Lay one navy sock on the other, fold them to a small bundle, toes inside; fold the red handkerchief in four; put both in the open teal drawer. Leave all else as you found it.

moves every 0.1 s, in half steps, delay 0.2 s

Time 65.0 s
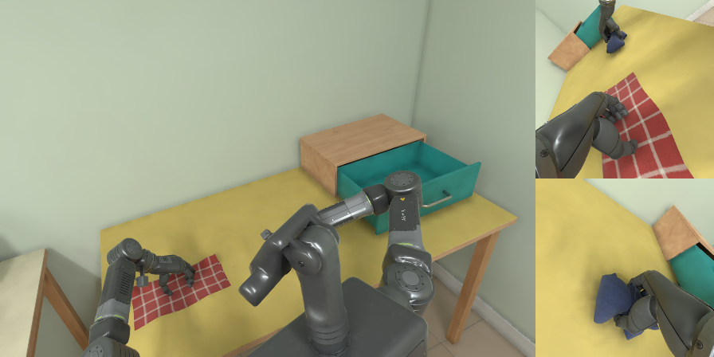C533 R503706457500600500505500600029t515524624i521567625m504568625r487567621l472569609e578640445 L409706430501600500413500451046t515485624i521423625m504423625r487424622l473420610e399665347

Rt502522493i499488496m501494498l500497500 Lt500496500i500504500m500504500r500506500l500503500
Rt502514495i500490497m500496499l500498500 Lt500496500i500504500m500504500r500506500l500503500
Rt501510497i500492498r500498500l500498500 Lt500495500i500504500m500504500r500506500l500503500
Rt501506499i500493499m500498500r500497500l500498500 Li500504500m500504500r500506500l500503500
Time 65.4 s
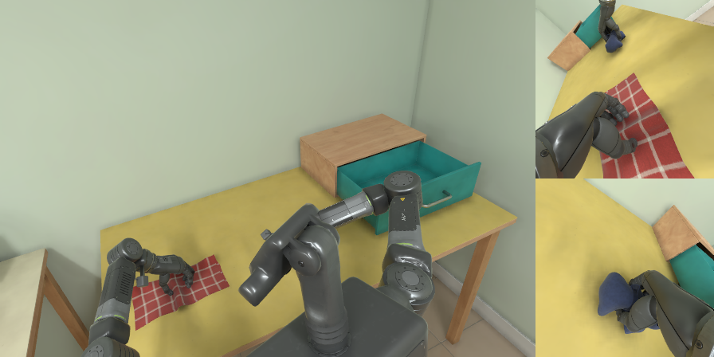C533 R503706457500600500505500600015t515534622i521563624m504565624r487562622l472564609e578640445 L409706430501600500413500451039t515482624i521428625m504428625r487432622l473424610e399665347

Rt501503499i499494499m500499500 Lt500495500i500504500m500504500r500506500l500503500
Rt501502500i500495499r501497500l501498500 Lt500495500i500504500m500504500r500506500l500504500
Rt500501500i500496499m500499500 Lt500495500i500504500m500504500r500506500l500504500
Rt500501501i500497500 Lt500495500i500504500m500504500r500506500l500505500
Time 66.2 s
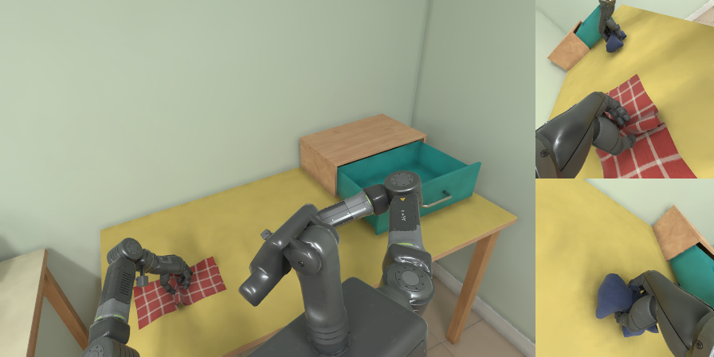C533 R503705457500600500505500600021t515528624i521563626m504564625r488559622l473560609e578640445 L409706430500600500413500450022t515475625i521438625m504438625r487447622l472434610e399664347

Lt500494500i500505500m500504500l500506500
Rr500498499 Lt500493500i500505500m500504500l501506500
Lt500493500i500505500m500505500l501506500
Lt500492500i500506500m500505500l501507499
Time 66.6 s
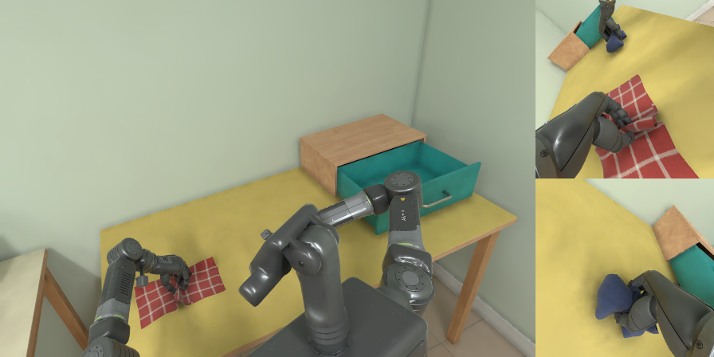C533 R503705457500600500505500600021t515527624i521562626m504564625r488558622l473559609e578640445 L408706430500600500413500450012t515470625i521443626m504443625r487452622l472442610e399664347

Lt501492499i500506499m500505500l500506499
Lt501491499i500507499m500505500l500505500
Lt501497499m500505500
Lt501494498i500502499m500501499
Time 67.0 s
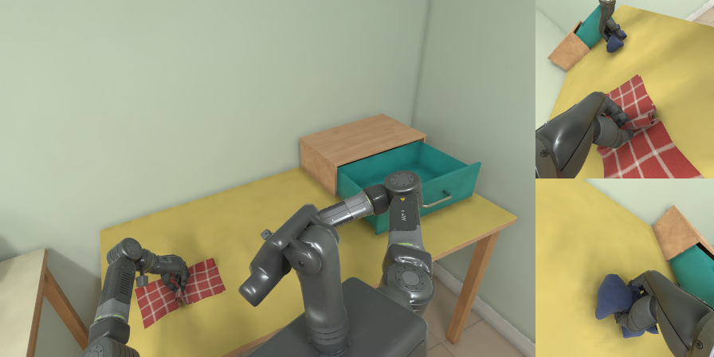C533 R503705457500600500505500600021t515527624i521562626m504564625r488557622l473559609e578640445 L408706430501600500413500450003t514466625i521448626m504448626r487453622l472450609e399664347

Lt501488497i499505498m500502498
Lt502484495i499507497m500503498
Lt502483495
hold
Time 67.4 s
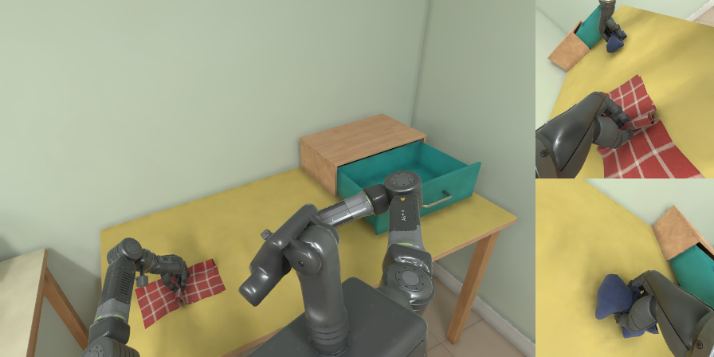C533 R503705457500600500505500600021t515527624i521562626m504564625r488557622l473559609e578640445 L409706430501600500413500451002t514465625i521448626m504449625r487453622l472451610e399664347

hold
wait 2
R500484498 L501474496
R500470498 L501442496
R500456498 L501410498
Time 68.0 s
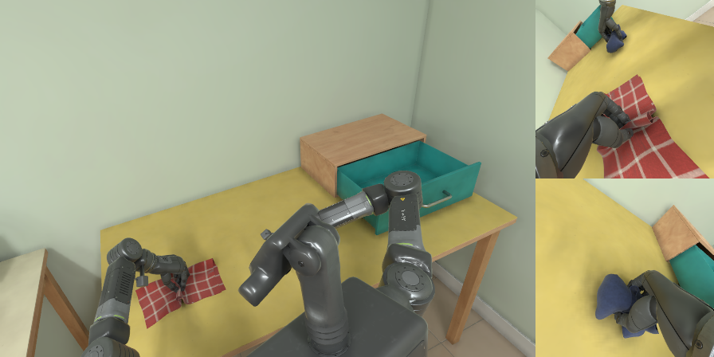C533 R503705457500600499505501600021t515527624i521562626m504564625r488557622l473559609e578640445 L409705430501600499413500451000t514464625i521449626m504449625r487453622l472451610e399664347

R501450498 L501398498
R500446498 L501392498
R496448499500498500500 L501392496500498500500e500440510
R480442503500492500500 L502390489500494500500e497440503
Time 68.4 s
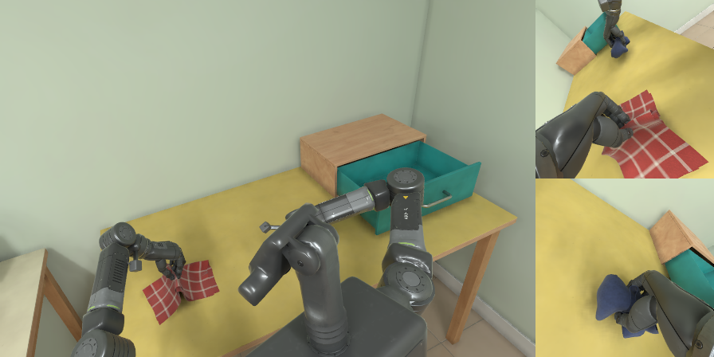C533 R503696457500600500505500600021t515527624i521562626m504564625r488557622l473559609e580637444 L409686430501600500413501450000t514463625i521448626m504449625r487453622l472451610e399656348

R463438507500482498500 L502390481500490500500e492442494
R439436512500472498500 L502400473500486500500
R421438514500464500500 L502412467500482500500
R411440517500458502500 L504422462500478500500
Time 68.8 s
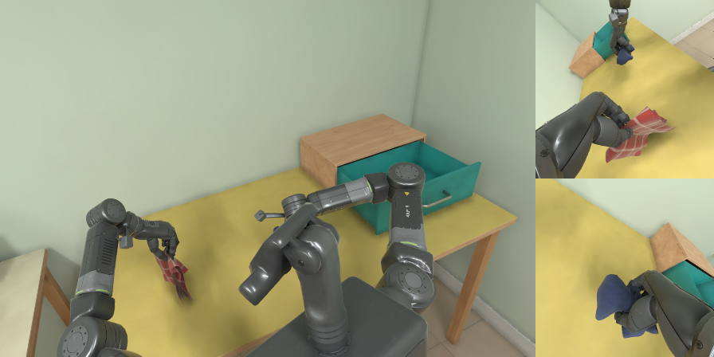C533 R496685458501600499494501600021t515527624i521562626m504564625r488557622l473559609e576632445 L409665428501600500416500445000t514463625i521448626m504449625r487453622l472451610e397644347

R409442517502458501500e450470506 L504426462500478500500
R412444519502458501500 L505430462500478500500
R412442519500458500500 L505430462500478500500
R412444519500458500500 L505430462500478500500
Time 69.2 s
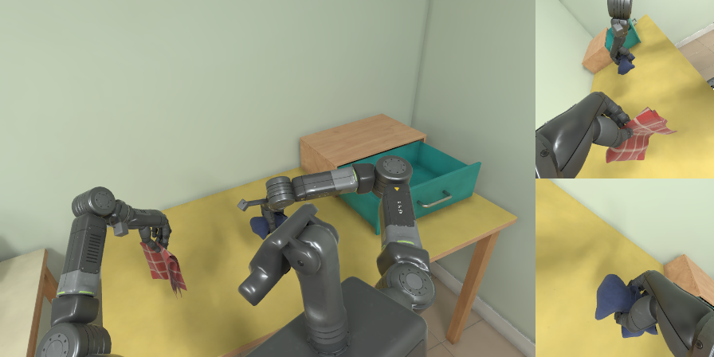C533 R479673462500600500466500594021t515527624i521562626m504564625r488557622l473559609e566626446 L410650421500600500425500433000t514463625i521448626m504449625r487453622l472451610e393639340

R410442519500458502500 L506430464500480500500
R412444519500458502500 L504432464500480500500
R416446518500460502500 L506432464498480500500
R426452515502464501500 L504440466498480499500e497464478
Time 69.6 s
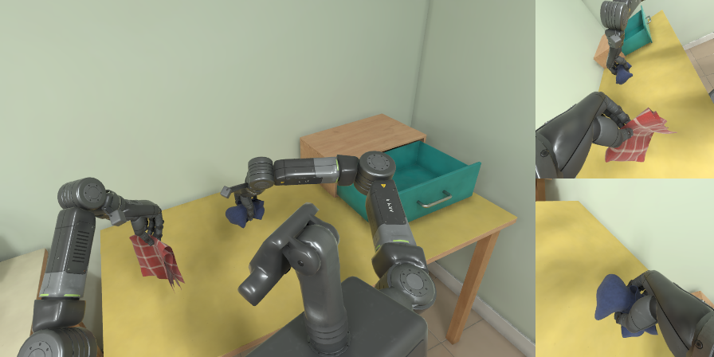C533 R460662466501600499441501580021t515527624i521562626m504563625r488557621l473559609e554623446 L411637414500600500436500423000t514463625i521448626m504449625r487453622l472451610e391633335

R441462512502472501500 L506452474500484500500
R466476506500482502500 L502470483
R488490501
hold
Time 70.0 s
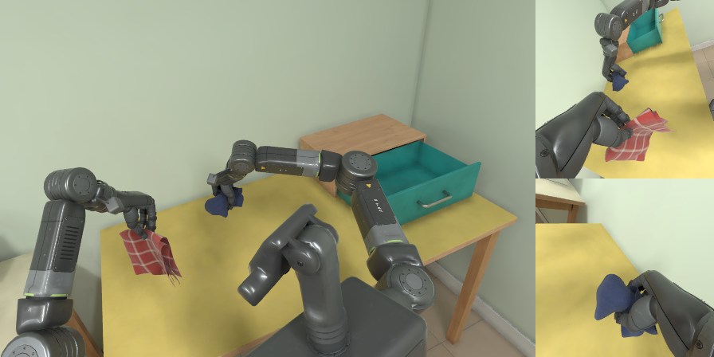C533 R448655468500600500426501567021t515527624i521562626m504563625r488557621l473559609e544622445 L411627409500600500445500417000t514463625i521448626m504449625r487453622l472451610e391627331

hold
hold
hold
hold
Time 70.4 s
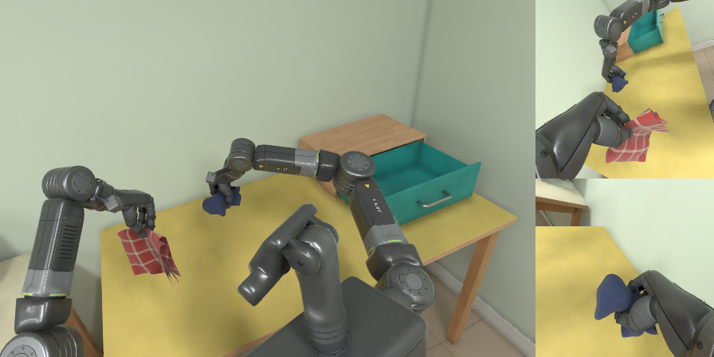C533 R448655469500600499425500566021t515527624i521562626m504563625r488557621l473559609e544622445 L411627409500600500445500417000t514463625i521448626m504449625r487453622l472451610e391627331

R504498499 L504498499
hold
R504498499
hold
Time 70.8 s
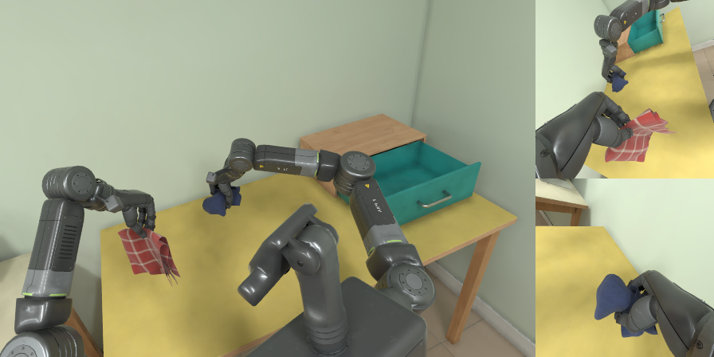C533 R448655469500600499425500567021t515527624i521562626m504563625r488557621l473559609e544622445 L412627409500600500445500417000t514463625i521448626m504449625r487453622l472451610e391627331

hold
hold
hold
hold
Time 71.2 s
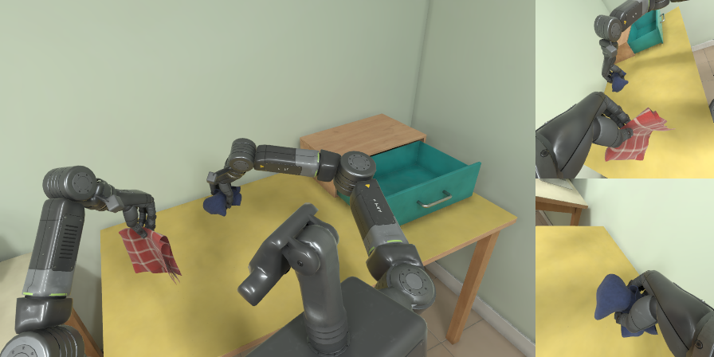C533 R448655469500600499425500567021t515527624i521562626m504563625r488557621l473559609e544622445 L412627409500600500445500417000t514463625i521448626m504449625r487453622l472451610e391627331

hold
B500498499
B502492495
B503484489
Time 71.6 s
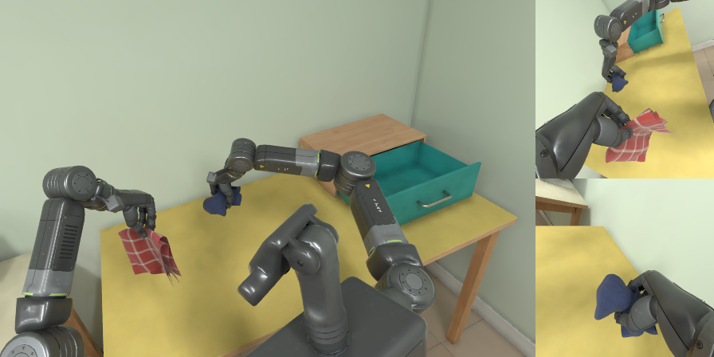C533 R448655469500600500425500567021t515527624i521562626m504563625r488557621l473559609e544622445 L412627409500600500445500417000t514463625i521448626m504449625r487453622l472451610e391627331

R507498504500500500500 B505476483
B506468478
B508460473
R504498499 B509453469
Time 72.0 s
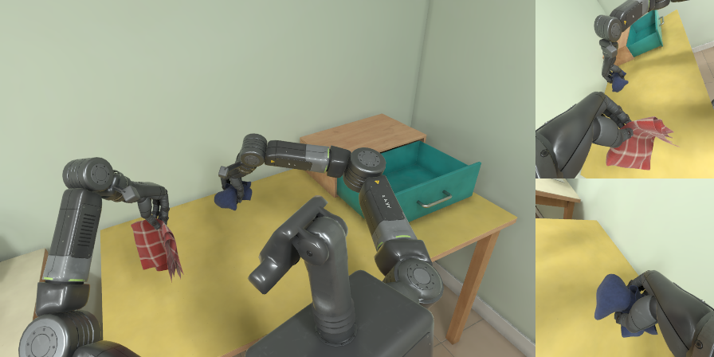C533 R462655479500600500429500570021t515527624i521562626m504563625r488557621l473559609e557622451 L422627421500600500441500420000t514463625i521448626m504449625r487453622l472451610e398627345

B509447464
B510443461
B511439458
B511435456
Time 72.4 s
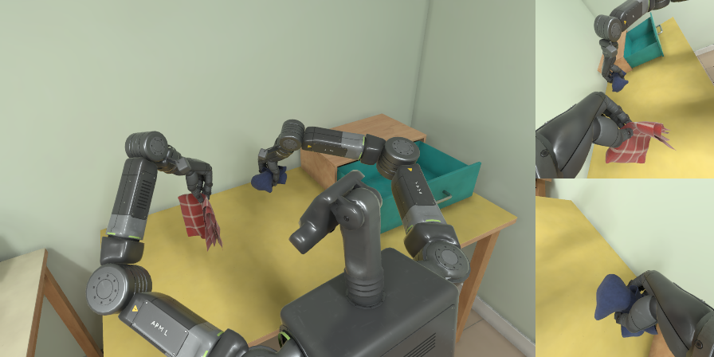C533 R495655501500600500437501577021t515527624i521562626m504563625r488557621l473559609e586622463 L450627447500600500432500426000t514463625i521448626m504449625r487453622l472451610e417627374

B511434455
B511432454
B511432454
B511434455
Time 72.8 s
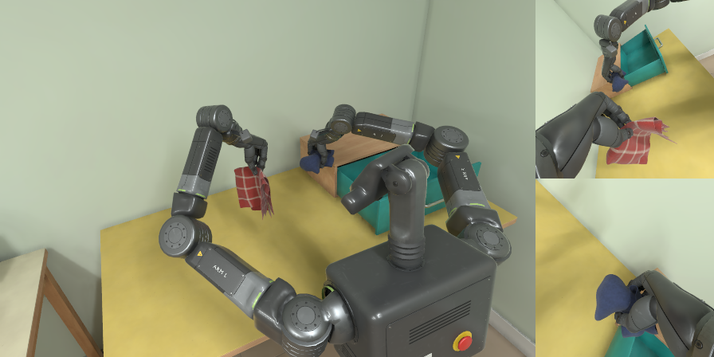C533 R540655523500600500448500585021t515527624i521562626m504563625r488557621l473559609e626622473 L488627476500600500423500436000t514463625i521448626m504449625r487453622l472451610e446627408

B511437456
B511439458
B510444462
B509448465
